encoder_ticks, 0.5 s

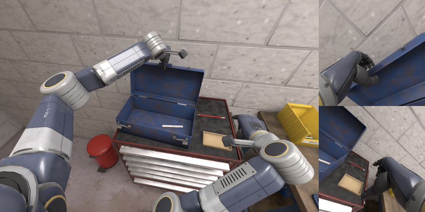R joints -64 44 83 135 -12 -84 -42, 454 -223 228, 36 -1 -93, 93 -6 36, 71, tips 15 -12 123, 15 104 124, 6 44 74, -10 40 66, -21 39 59. L joints 19 91 -76 63 45 -60 44, 737 95 331, 35 3 -94, -94 9 -34, 34, tips 15 -22 124, 21 -71 125, 4 -71 126, -12 -72 122, -27 -74 109. Torso joints 761. Camera 115 14 664, 69 12 -71, 17 -98 0
1322,2544,2998,3580,1910,1097,1573,71,15,-12,123,15,104,124,6,44,74,-10,40,66,-21,39,59,2268,3081,1181,2765,2555,1365,2544,34,15,-22,124,21,-71,125,4,-71,126,-12,-72,122,-27,-74,109,761

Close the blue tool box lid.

1321,2544,2999,3583,1911,1096,1573,70,15,-12,122,16,105,124,6,44,74,-10,40,66,-22,39,59,2310,3076,1180,2872,2527,1312,2588,23,15,-27,124,21,-63,125,4,-69,125,-12,-71,121,-27,-65,109,761
